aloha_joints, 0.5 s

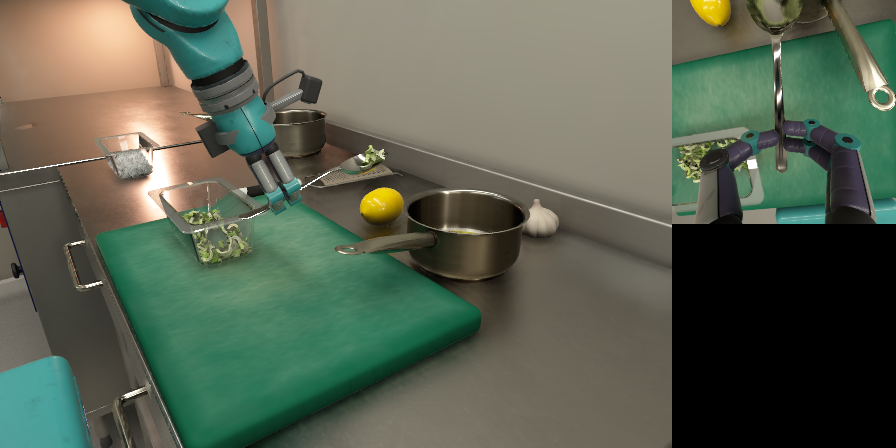R joints -23 5 116 -24 48 116, 416 117 1013, 35 0 -94, -13 -99 -5, 2, tips 0 -11 108, 10 5 109, -10 5 110. Torso joints 524. Camera 196 -343 1208, 49 77 -40, 84 -54 -3
[-0.400, 0.082, 2.018, -0.425, 0.836, 2.025, 0.02, 0.000, -0.011, 0.108, 0.010, 0.005, 0.109, -0.010, 0.005, 0.110, 0.524]

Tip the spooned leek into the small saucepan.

[-0.392, 0.377, 1.554, -0.476, 1.179, 2.342, 0.00, 0.000, -0.009, 0.106, 0.010, 0.002, 0.106, -0.010, 0.004, 0.109, 0.524]
